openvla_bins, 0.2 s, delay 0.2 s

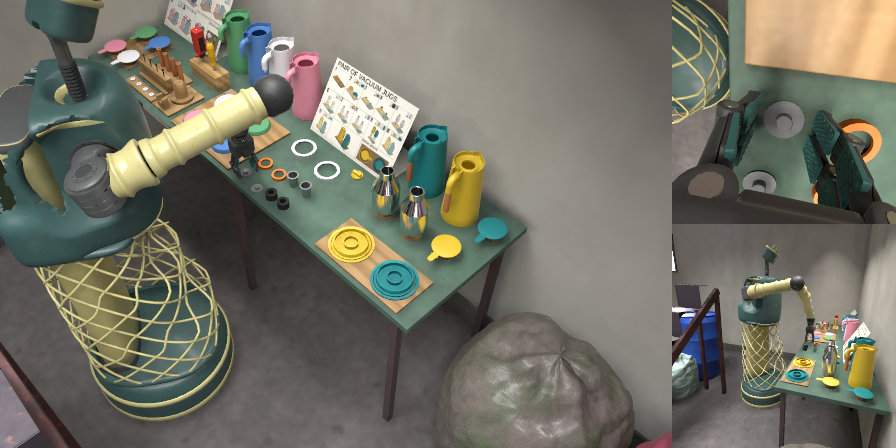R -335 -206 2381, 2 66 75, 84 -42 34, 56. Base. Camera 1665, -1 -66 -75

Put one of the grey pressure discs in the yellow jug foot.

128 128 128 127 128 128 42 128 128 128
